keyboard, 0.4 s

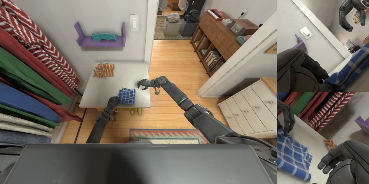R 23 627 438, -36 93 11, -88 -37 29, 26, tips 13 20 104, 17 59 105, 4 59 105, -10 59 102, -23 61 92. L -165 687 360, 29 65 70, -24 76 -60, 1, tips 13 -33 105, 18 -47 106, 3 -46 106, -11 -44 103, -24 -47 92. Base. Head 0 57. Camera 1529, 0 84 54, 100 0 0

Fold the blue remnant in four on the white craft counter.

L> a1 f3 s2 x1 thumb 0 -5 0 index 0 5 -1 middle 0 5 0 ring 0 3 -1 little 1 5 0
